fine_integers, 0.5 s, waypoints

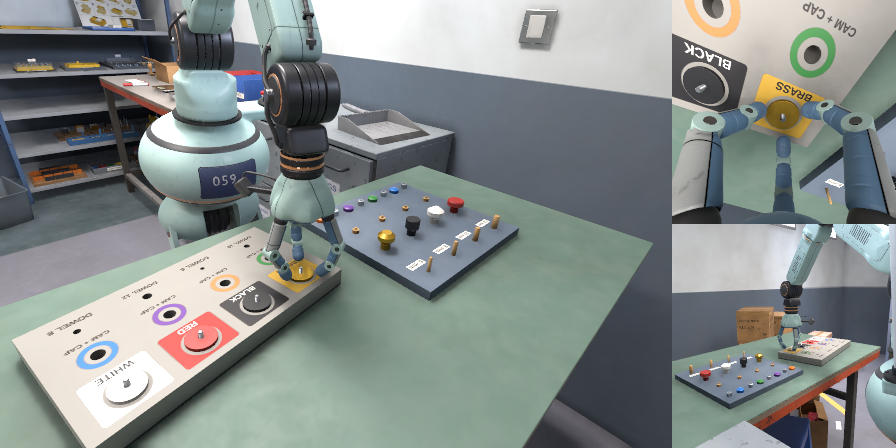R 509 -62 51, 1 -1 -100, -16 99 -1, 44, tips 0 -30 147, 26 15 146, -26 15 146. Base. Camera 922 -316 383, -70 53 -47, 59 81 4
50907,-6247,5053,-2490,31255,-107,4410,0,-2997,14691,2614,1502,14646,-2628,1451,14637,0,0,0

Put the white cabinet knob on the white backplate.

50176,5038,9076,-10295,29614,-21,5017,0,-3303,14685,2814,1702,14646,-2859,1643,14633,-1,-2,0
